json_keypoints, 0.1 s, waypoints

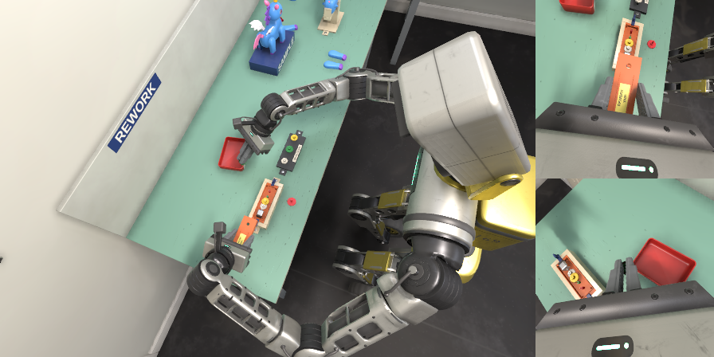R 574 1 98, 39 54 -74, 81 -59 0, 7. L 471 237 123, -2 -63 -78, -100 3 0, 40. Base. Camera 260 350 958, 23 -33 -92, -93 -35 -10
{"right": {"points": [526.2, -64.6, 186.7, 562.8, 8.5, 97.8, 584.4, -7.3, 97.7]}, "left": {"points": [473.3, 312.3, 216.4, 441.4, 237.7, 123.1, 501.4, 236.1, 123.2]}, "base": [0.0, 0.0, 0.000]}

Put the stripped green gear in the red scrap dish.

{"right": {"points": [575.3, -104.9, 175.8, 619.7, -36.4, 87.3, 635.0, -49.3, 87.3]}, "left": {"points": [473.5, 312.4, 216.1, 445.7, 237.2, 123.4, 495.7, 235.4, 123.4]}, "base": [0.1, 0.0, 0.000]}
